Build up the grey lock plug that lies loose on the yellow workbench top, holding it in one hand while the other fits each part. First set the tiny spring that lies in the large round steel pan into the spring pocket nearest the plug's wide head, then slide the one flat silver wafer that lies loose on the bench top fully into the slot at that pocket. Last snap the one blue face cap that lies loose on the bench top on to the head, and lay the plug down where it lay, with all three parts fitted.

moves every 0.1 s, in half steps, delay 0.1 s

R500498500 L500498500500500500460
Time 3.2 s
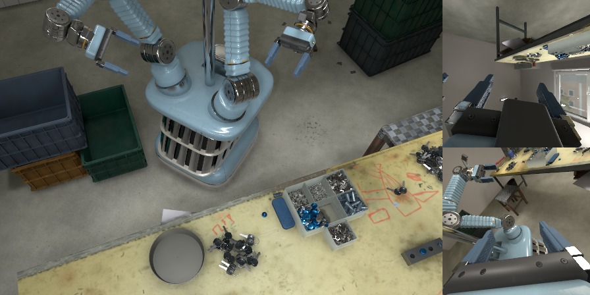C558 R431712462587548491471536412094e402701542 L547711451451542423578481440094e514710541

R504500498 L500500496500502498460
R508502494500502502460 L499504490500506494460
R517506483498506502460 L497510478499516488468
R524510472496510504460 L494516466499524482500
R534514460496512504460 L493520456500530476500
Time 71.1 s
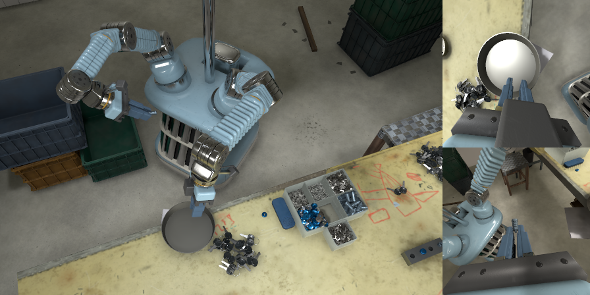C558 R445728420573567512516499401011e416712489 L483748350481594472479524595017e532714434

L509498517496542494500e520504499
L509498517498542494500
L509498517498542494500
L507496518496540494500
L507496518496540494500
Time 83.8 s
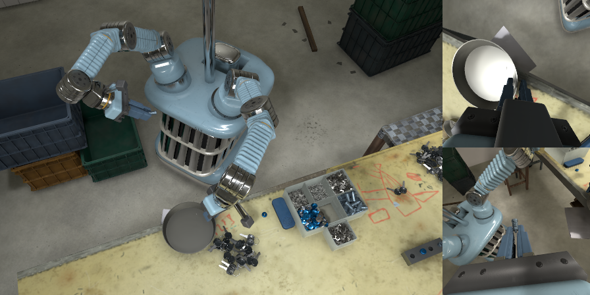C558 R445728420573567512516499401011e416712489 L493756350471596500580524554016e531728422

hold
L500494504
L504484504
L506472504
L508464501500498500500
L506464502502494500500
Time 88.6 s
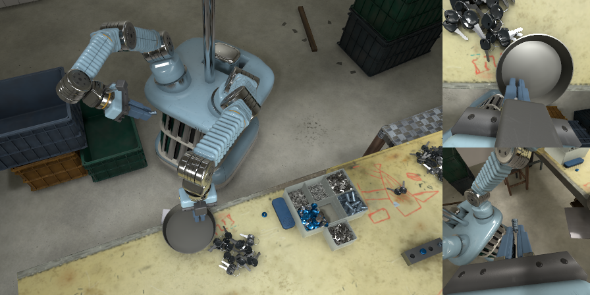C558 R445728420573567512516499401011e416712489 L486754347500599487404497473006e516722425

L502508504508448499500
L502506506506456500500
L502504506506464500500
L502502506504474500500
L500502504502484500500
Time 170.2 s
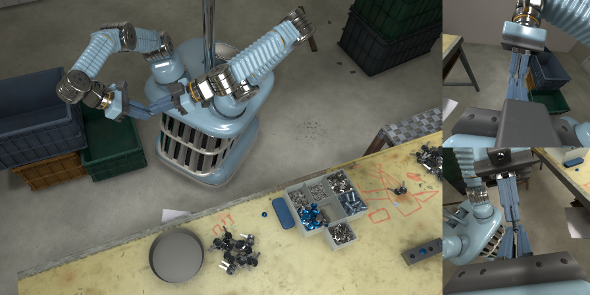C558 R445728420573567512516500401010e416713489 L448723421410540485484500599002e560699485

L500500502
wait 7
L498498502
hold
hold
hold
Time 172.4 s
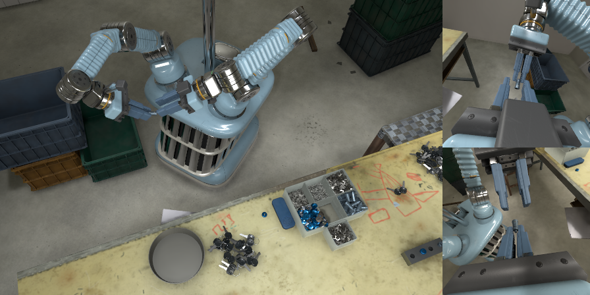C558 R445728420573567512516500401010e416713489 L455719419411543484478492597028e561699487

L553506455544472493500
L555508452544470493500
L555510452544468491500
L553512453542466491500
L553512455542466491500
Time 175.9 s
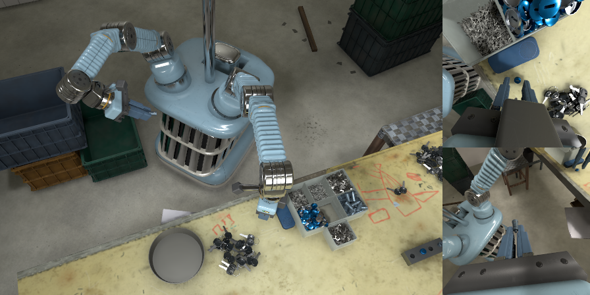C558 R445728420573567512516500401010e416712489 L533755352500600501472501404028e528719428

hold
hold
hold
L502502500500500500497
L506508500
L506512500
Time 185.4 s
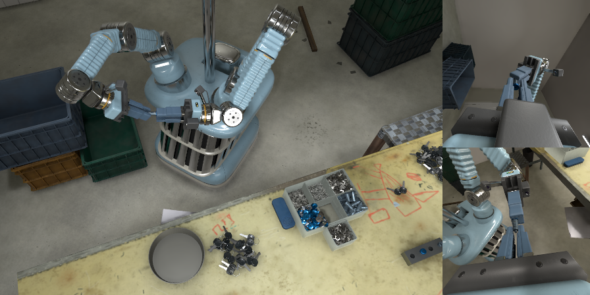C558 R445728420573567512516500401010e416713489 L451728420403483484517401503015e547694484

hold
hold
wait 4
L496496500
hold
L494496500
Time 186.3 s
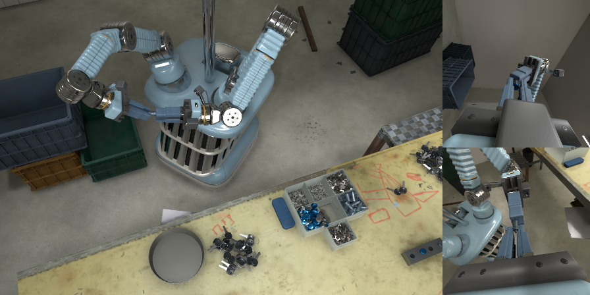C558 R445728420573567512516499401010e416713489 L451728420403483484517401503015e547694483

L494496502
L492496501
L492496501
L492496501
L492494501
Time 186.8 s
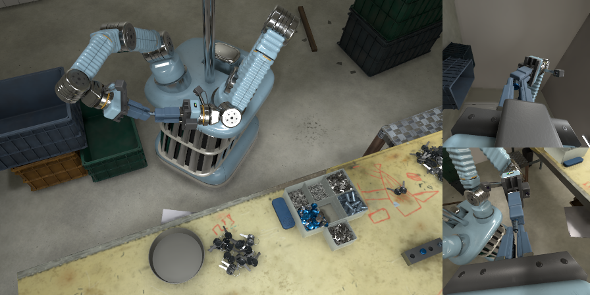C558 R445728420573568511516499401010e415713489 L450728419403483485517402503015e547694482

hold
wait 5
L492494503500498500492
hold
L490494501
L490494501498500500500
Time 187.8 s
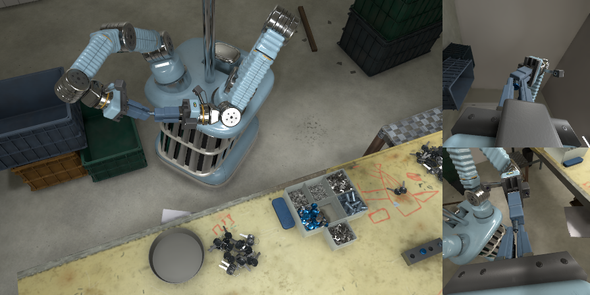C558 R444728420573568511516499401010e415713489 L450728420403483484517402502015e547694483

L488494501
L488494501
L486494501
L486494501
L486494501
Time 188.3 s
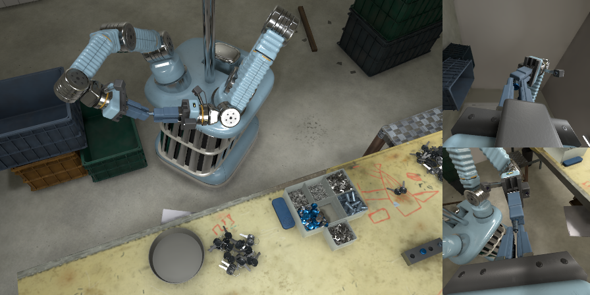C558 R444728420573568511516499401010e415713489 L449728419403482484517402503015e547694482

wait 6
L490494503
L494494502
L498496502
L500496502
L502496504
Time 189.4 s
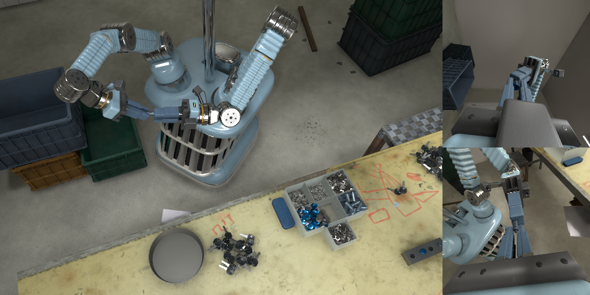C558 R444728420573568511516499401010e415713489 L450728419403482484517402503015e547694482

L504496504
L504498504
L504498502
L504498502
hold
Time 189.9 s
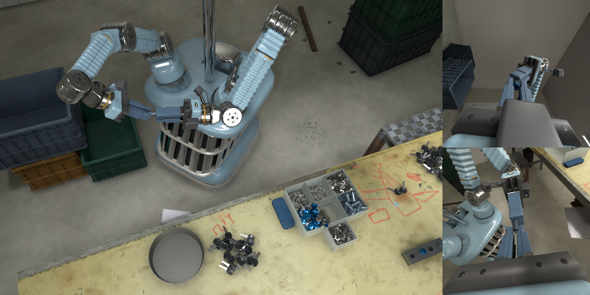C558 R445728420573567512516500401010e416713489 L451728420403482484517402503015e547694483

L502498504
hold
hold
L500496502
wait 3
L504498504
L508498503
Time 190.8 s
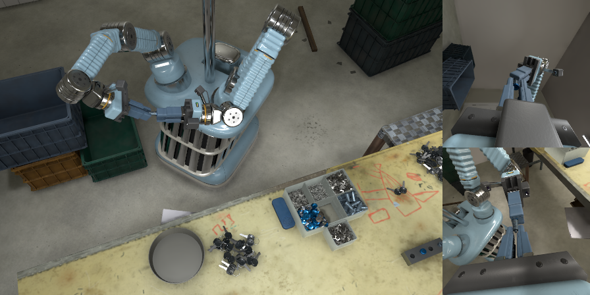C558 R445728420573567512516500401010e416713489 L451728420403483484517402503015e547694484

L512500505
L510500503
L508498503
hold
L498496502
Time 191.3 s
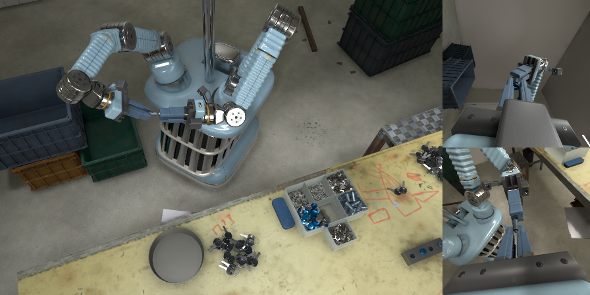C558 R445728420573567512516500401010e416713489 L454729420403483484517402503015e548694485

L494496500
L490496501
L490494501
L492496503
L494496502
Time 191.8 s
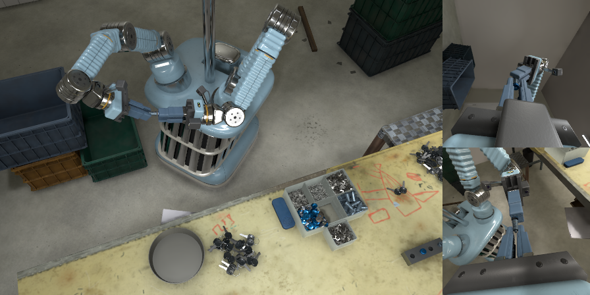C558 R445728420573567512516500401010e416713489 L453728420403482484517402503015e547694484

L494496502
hold
hold
L498498502
hold
hold
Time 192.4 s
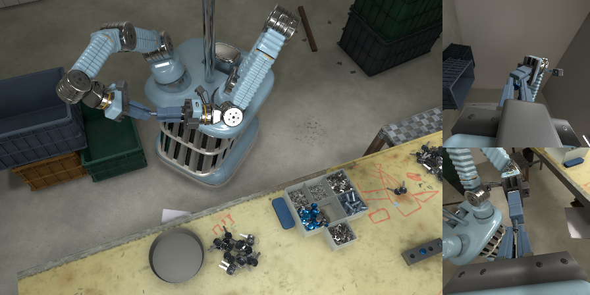C558 R445728420573567512516500401010e416713489 L451728420403483484517402503015e547694484

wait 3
L498496502
hold
L498494502
hold
L498496502
L496496500
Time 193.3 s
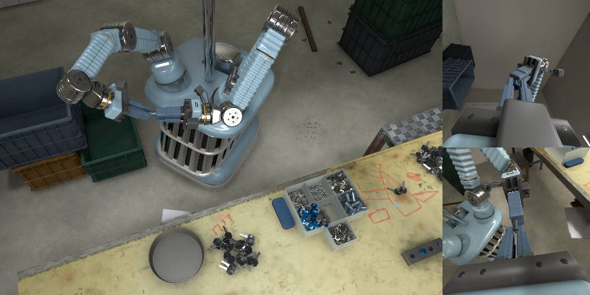C558 R445728420573567512516500401010e416713489 L451728420403483484517402503015e547694484

L494496500
L494494502
L494496502
L494496502
hold
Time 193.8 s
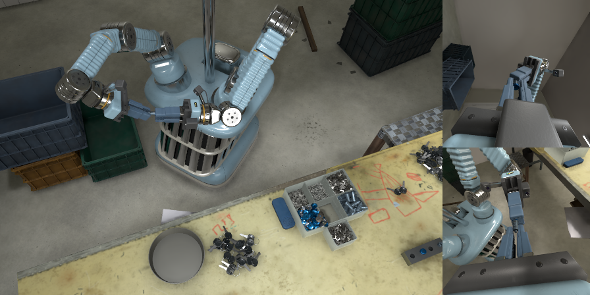C558 R445728420573567512516499401010e415713489 L450728420403482484517402503015e547694483

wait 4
L494494502
L490494501
L488494501
L488494501
L486494501
L484494501
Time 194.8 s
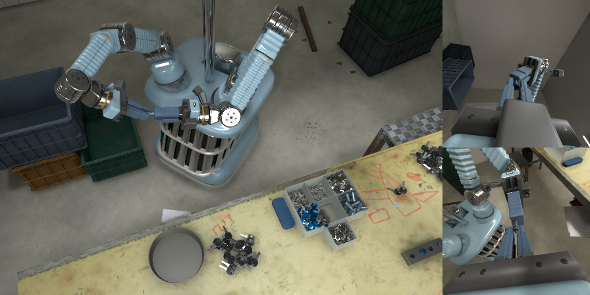C558 R444728420573568511516499401010e415713489 L450728419403482484517402503015e547694483

L484494501
L482492501
L482492499
L480492499
hold
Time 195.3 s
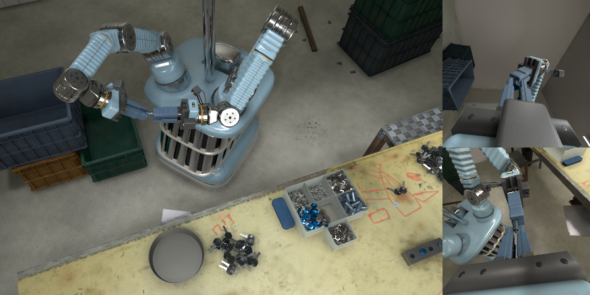C558 R443728420573568511515499401010e415713488 L449728419403483484517402503015e547694482

L482492501
hold
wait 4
L490494503
L494494502
L498496502
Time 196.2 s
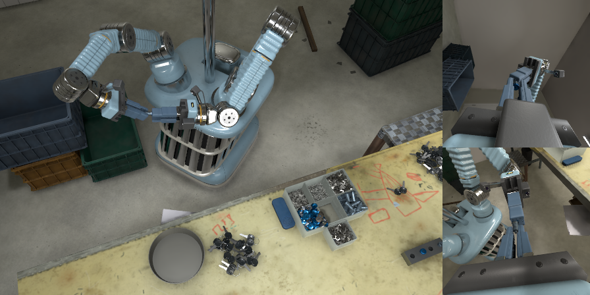C558 R443728420572568511515499401010e415713488 L448727419403483484517402503015e546694482

L500496502
L502496504
L504496504
L504498504
L504498504
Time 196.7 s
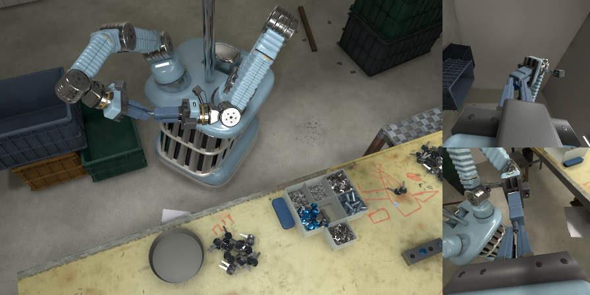C558 R445728420573567512516500401010e415713489 L450728419403483484517402503015e547694483

L504498504
L504498504
L504498504
hold
hold
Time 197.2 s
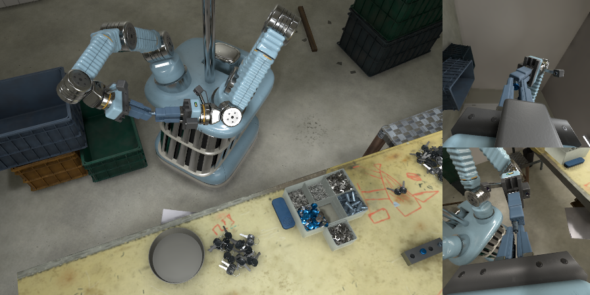C558 R446729420573567512517500401010e416713489 L451728420403483484517402503015e547694483

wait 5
L500496502500500500517
L498496502
hold
hold
hold
L500498502498502500500
L500496502494502496500
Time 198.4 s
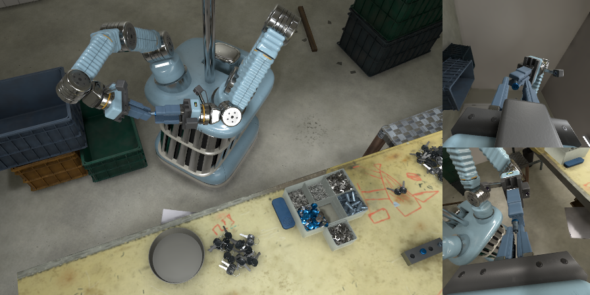C558 R445728420573567512516500401010e416713489 L450728420403483484517402503032e547694483

L502496502483504491500
L506494506473504486500
L508494505467506482500
L508492505465506480500
L508492503463508480500
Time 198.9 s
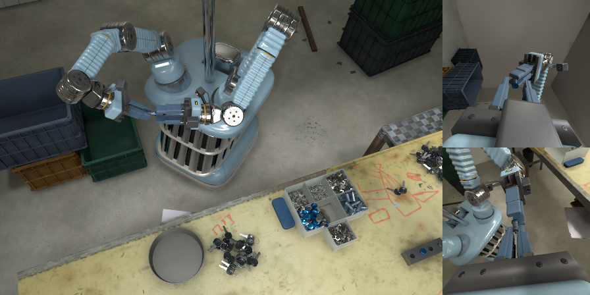C558 R445728420573567512516500401010e416713489 L451727420401488489509402518032e548694485

L510494503463508480500
L510494503465506480500
L508494505465506480500
L504494506463506480500
L500494506463508478500
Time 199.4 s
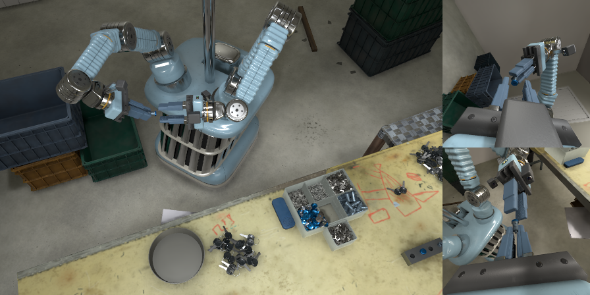C558 R445728420573567512516500401010e416713489 L454726420400503496496411546032e548694488

L496494504465506478500
L496494504465506480500
L496496504463506480500
L496494506463508480500
L496494504463508480500
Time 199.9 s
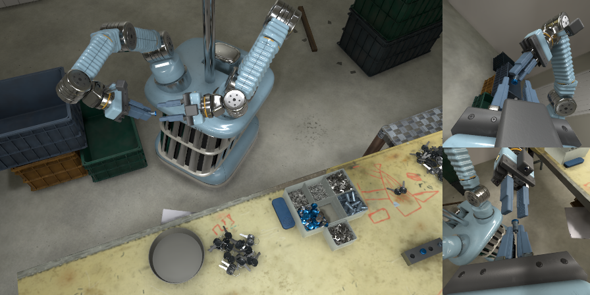C558 R445728420573567512516500401010e416713489 L454726421402519498486431571032e548694490

L496494504465508480500
L496494504465506480500
L496494504463506480500
L496494502463506480500
L498494502465506478500
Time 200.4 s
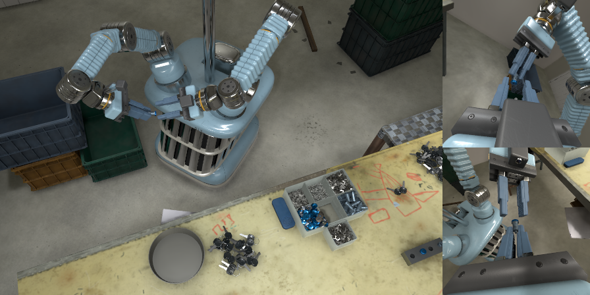C558 R445728420573567512516500401010e416713489 L453725422406534496481459589032e549694492

L498492502465506478500
L498492502465506480500
L496494502465506482500
L496496502469506484500
L492500503481504489500
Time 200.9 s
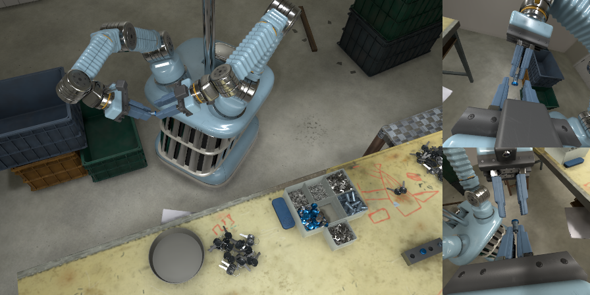C558 R445728420573567512516500401010e416713489 L452724421412547488482491598032e548693495

L490502501492502495500
L488504499
L488504499
L490504501
L492502503
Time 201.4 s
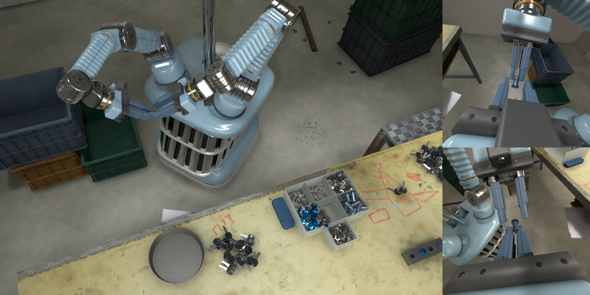C558 R445728420573567512516500401010e416713489 L450726421415550486484500599032e548693494

hold
hold
hold
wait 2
L500496502500500500496
hold
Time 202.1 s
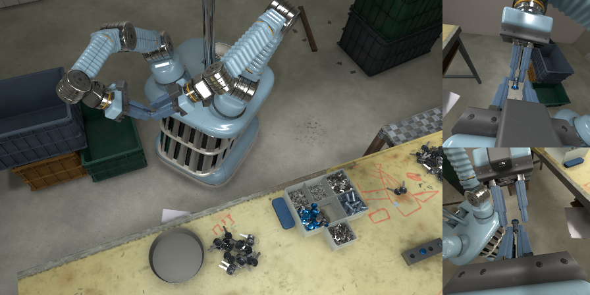C558 R445728420573567512516500401010e416713489 L449726421415550486484500599032e548693493

L500498500500500500496
hold
L500498502500500500496
hold
L500496502498500500496
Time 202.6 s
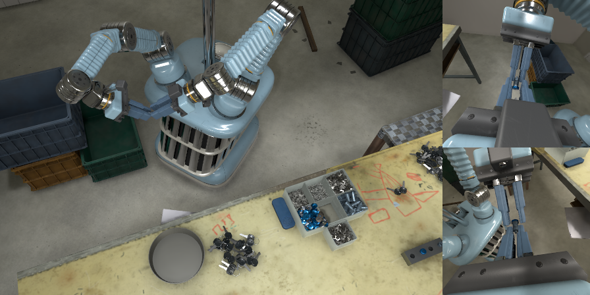C558 R445728420573567512516500401010e416713489 L449726421415550486484500599020e548693493

hold
L500496502500500500496
hold
L500498502500500500496
L500498502500500500505
hold
L500496502
